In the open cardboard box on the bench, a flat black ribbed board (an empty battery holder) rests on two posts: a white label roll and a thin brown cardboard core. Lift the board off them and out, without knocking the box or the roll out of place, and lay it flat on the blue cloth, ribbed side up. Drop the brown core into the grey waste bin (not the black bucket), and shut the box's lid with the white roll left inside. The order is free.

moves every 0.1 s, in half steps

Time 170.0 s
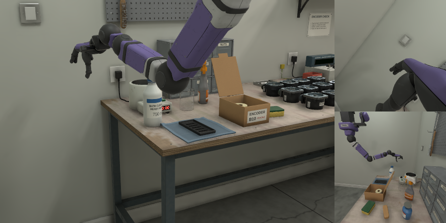C517 R419554589472590533438457566089t515495622i524599621m506600623r492531578l482532570e504547496

R575464576500518500500
R576468572500518500500
R581472571500516500500
R584474568500516500500
R589476565500518500500
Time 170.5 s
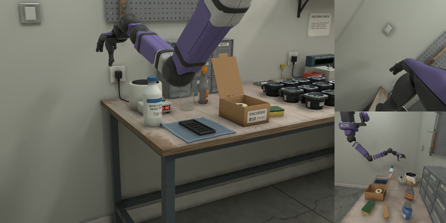C517 R440546608477590537449457574089t515495622i524599621m506600623r492531578l482532570e509543505

R592480560500518500500
R593480558502518501500
R595480557500518500500
R597484551500518500500
R600486548500516500500
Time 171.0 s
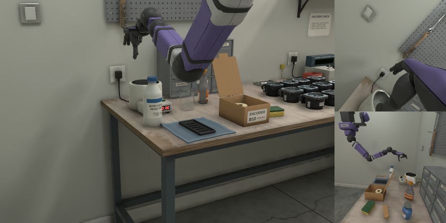C517 R466541623483590540462456582089t515495622i524599621m506600623r492531578l482532570e517541511

R601488544500516500500
R604488543500518500500
R603490538500518500500
R606490535500518500500
R608492531500518500500
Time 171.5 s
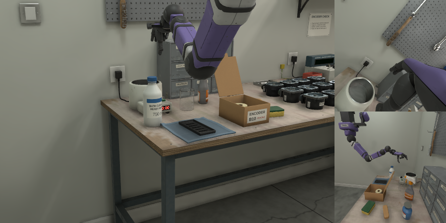C517 R494538633489590542476456587089t515495622i524599621m506600623r492531578l482532570e527540516

R609494528500518500500
R608496523498518499500
R609496519498518499500
R610496515500518500500
R612498512500518500500
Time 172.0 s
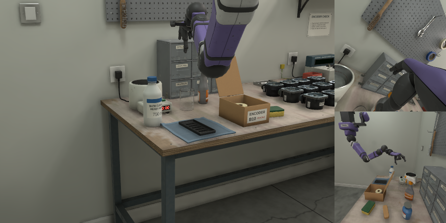C517 R523537639496590543490457590089t515495622i524599621m506600623r492531578l482532570e537539518

R612500510500518500500
R613500508500518500500
R611500505498516499500
R610500505498516499500
R601500506500516500500
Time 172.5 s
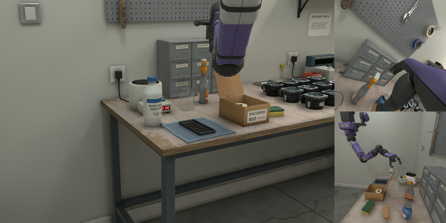C517 R552537641502591542504458591089t515495622i524599621m506600623r492531578l482532570e548539519

R577500503500512500500
R549498503500508500500
R523500501
hold
hold
hold
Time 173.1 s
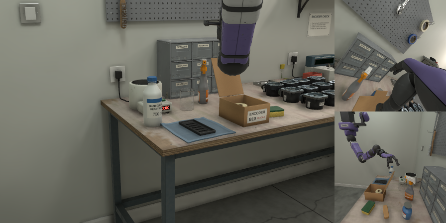C517 R561537641504591542509458590089t515495622i524599621m506600623r492531578l482532570e552538520

R499522502t500507500i500494502m500494500
R499546502t500512500i500489502m500488500
R500574500t500512500i500489502m500488500
R503582497t500511500i500490501m500488500
R509566484500502500500t500509500i500486500m500488500
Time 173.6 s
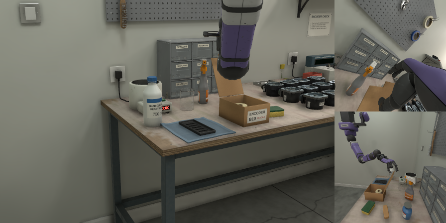C517 R561551641504591542509458590064t515508622i524587623m506586623r492531578l482532570e551541516

R518534470500504500500i500487500m500488500
R524502457500506500500t500505500i500488500m500488500
R528488444500506500500t500505500i500488500m500488500
R531482434500506500500t500506500i500496500m500494500
R538486426500508500500t500508500i500495500m500495500
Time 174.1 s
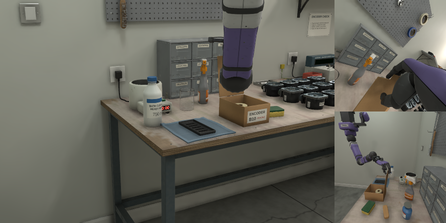C517 R568553629506591542513458590036t515518622i524568623m506569623r492531578l482532570e553549506

R538492424500508500500t500508500
R538502424500508500500t500503500i500499500
R538512424500508500500t500505499i499496500m500496499r500500499l501500499
R538522426500510500500t500503500i500499500m500499500l501500500
R537532428505510497500t500505499i500498499m500498499
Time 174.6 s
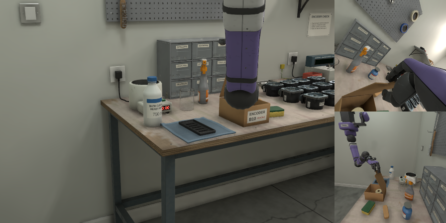C517 R578554608509590542520457588024t515526622i523565623m506565623r492531578l482532570e554558491

R537542434511508497500t500510498i500496499m500496499r500499497l501500498
R539556437516506497500t499502500i500501500m500501500r499500500l500500501
R536564444518504495500
R532570451519502493500
R529572461519500493500
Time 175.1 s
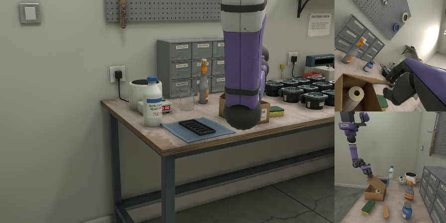C517 R588568593515583553522445580021t515530622i524565623m506565623r491531578l482532570e550566469

R525568468518500495500
R518564476518500495500
R516564482516500495500
R514562488514500496500
R509552490511502497500
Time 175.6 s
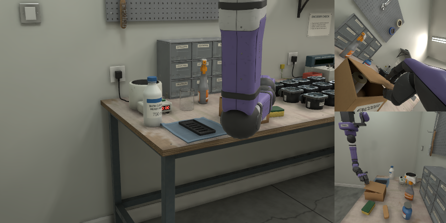C517 R593585587518573565519432571021t515529622i524566623m506566623r491531578l482532570e547567459

R504540493511500499500
R503528497507500498500
R504520499505500497500
R500518500
R501516498503500499500
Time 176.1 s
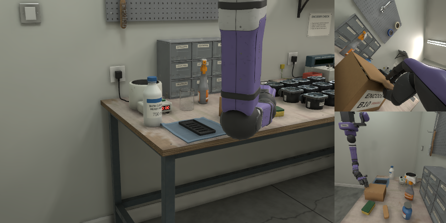C517 R594592586520569570518428566021t515529622i524566623m506566623r491531578l482532570e546567458

hold
R500504500
hold
R500500500
R501498498t500496500i500504500m500505500
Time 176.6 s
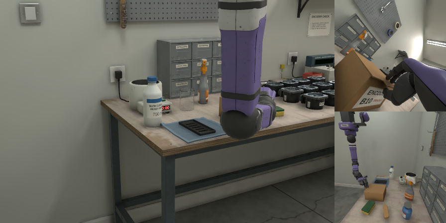C517 R594594586520568570518427566021t515529622i524566623m506566623r491531578l482532570e546567458

R506496487t500487500i500513500m500513500
R513492473t500479500i500520500m500520500
R521476458495500503500t500477500i500522499m500522500
R525458453488500505500
R522438463482500505500
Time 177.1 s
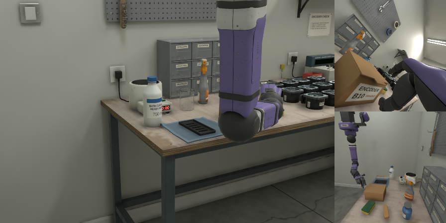C517 R597590580519570569519429568067t515507622i524588623m506588623r491531578l482532570e544567454

R514430475477500506500m500502500
R509438486481500507500
R507458492486500504500
R502480494
hold
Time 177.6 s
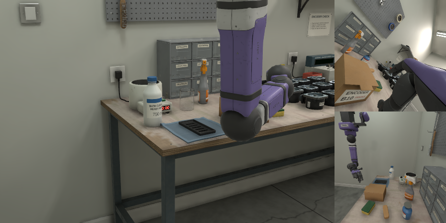C517 R600576574516581557522441578075t515502622i524592622m506593623r491531578l482532570e546567456

hold
hold
hold
hold
hold
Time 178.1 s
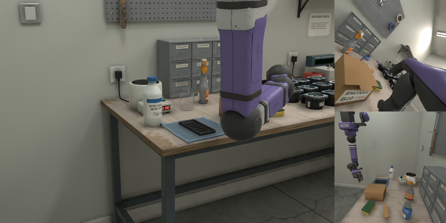C517 R600576574516581557522441578075t515502622i524592622m506593623r491531578l482532570e546567456

hold
hold
hold
hold
hold
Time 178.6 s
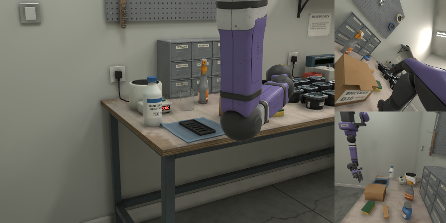C517 R600576574516581557522441578075t515502622i524592622m506593623r491531578l482532570e546567456

done
